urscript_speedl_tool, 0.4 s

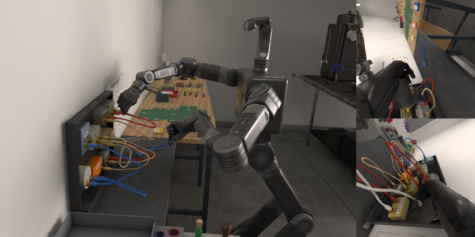R -241 437 1436, -50 86 -12, -6 -17 -98, 0, tips 17 37 105, 19 53 108, 7 45 63, -11 43 56, -22 42 51. L -23 529 1347, -72 69 3, -3 0 -100, 13, tips 17 -28 106, 17 -67 108, 6 -43 74, -10 -40 66, -21 -39 60. Base. Camera 1513, 1 29 96, 100 -4 0

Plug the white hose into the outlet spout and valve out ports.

speedl(in_tool([-0.014, 0.004, -0.019, -0.01, -0.26, -0.04]), a=5) # right
rq_move(254) # right
set_thumb([0.000, 0.000, 0.000]) # right
set_index([0.000, 0.000, 0.000]) # right
set_middle([0.000, 0.000, 0.000]) # right
set_ring([0.000, 0.000, 0.000]) # right
set_little([0.000, 0.000, 0.000]) # right
speedl(in_tool([0.000, 0.000, -0.001, 0.00, 0.00, 0.00]), a=5) # left
rq_move(221) # left
set_thumb([0.000, 0.000, 0.000]) # left
set_index([0.000, 0.000, 0.000]) # left
set_middle([0.000, 0.000, 0.000]) # left
set_ring([0.000, 0.000, 0.000]) # left
set_little([0.000, 0.000, 0.000]) # left
set_base([0.000, 0.000, 0.000])
